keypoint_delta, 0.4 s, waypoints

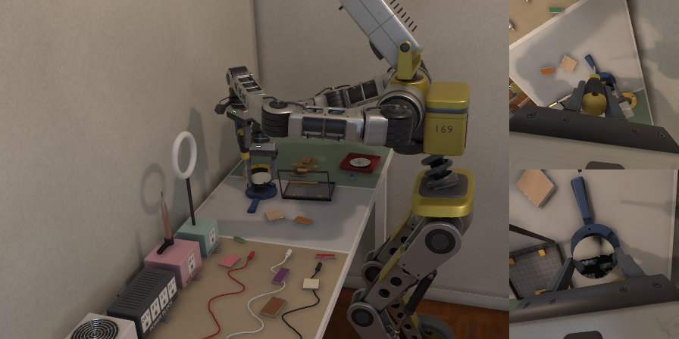R -46 887 1860, -6 97 -22, -96 0 28, 74. L -88 713 1751, 0 100 0, -53 0 85, 33. Base. Camera 949, -3 42 91, 100 8 0

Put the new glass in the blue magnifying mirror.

R498508498496500505506500497 L500500500518500473483500528 B500500500
